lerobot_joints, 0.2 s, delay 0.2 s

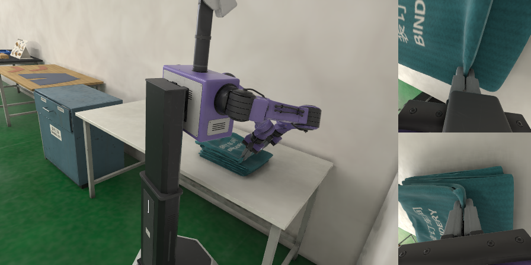R joints 83 27 71 79 -46 -60 -141, 514 -22 92, -14 48 -87, 24 -83 -50, 7. L joints 89 -13 64 82 -48 -103 140, 330 -72 92, -10 36 -93, 25 -89 -38, 7. Torso joints 833. Base. Camera -577 -880 696, 55 74 -38, 82 -56 9
{"right_j1.pos": 82.7, "right_j2.pos": 26.9, "right_j3.pos": 71.2, "right_j4.pos": 79.4, "right_j5.pos": -46.4, "right_j6.pos": -60.5, "right_j7.pos": -141.3, "right_grip.pos": 8, "left_j1.pos": 88.8, "left_j2.pos": -12.6, "left_j3.pos": 64.0, "left_j4.pos": 82.4, "left_j5.pos": -47.9, "left_j6.pos": -102.7, "left_j7.pos": 140.4, "left_grip.pos": 7, "t1.pos": 832.6, "forward.pos": 0.0, "left.pos": 0.0, "turn_left.pos": 0.0}

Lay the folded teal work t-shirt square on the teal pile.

{"right_j1.pos": 82.7, "right_j2.pos": 27.3, "right_j3.pos": 71.3, "right_j4.pos": 79.1, "right_j5.pos": -46.1, "right_j6.pos": -60.9, "right_j7.pos": -141.9, "right_grip.pos": 7, "left_j1.pos": 88.4, "left_j2.pos": -13.4, "left_j3.pos": 64.0, "left_j4.pos": 80.9, "left_j5.pos": -47.8, "left_j6.pos": -102.8, "left_j7.pos": 139.9, "left_grip.pos": 6, "t1.pos": 832.6, "forward.pos": 0.0, "left.pos": 0.0, "turn_left.pos": 0.0}
